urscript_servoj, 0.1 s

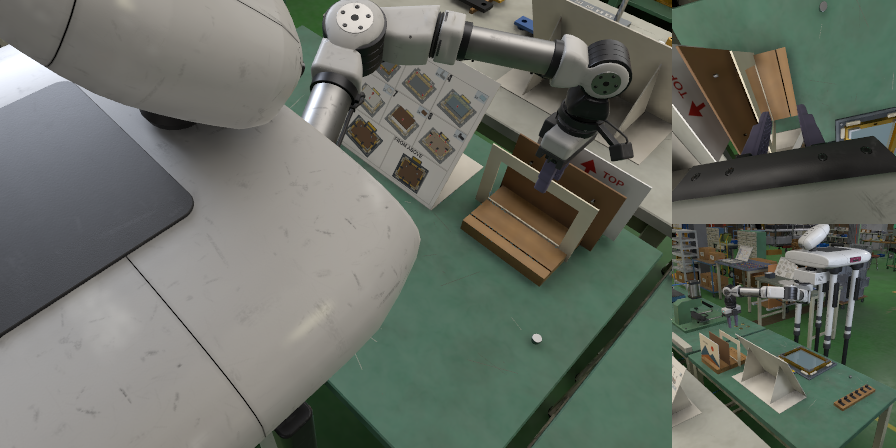R joints -35 108 92 94 70 89 32, 747 -120 229, -5 0 -100, -100 0 5, 36. Torso joints 672. Base. Camera 32 -315 931, 42 43 -80, 72 -69 1
servoj([-0.6120, 1.8805, 1.6038, 1.6445, 1.2198, 1.5466, 0.5516])
rq_move(170)
set_torso([0.672])
set_base([0.000, 0.000, 0.0000])

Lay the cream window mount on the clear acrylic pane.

servoj([-0.5205, 1.8709, 1.6288, 1.5662, 1.2582, 1.5241, 0.5411])
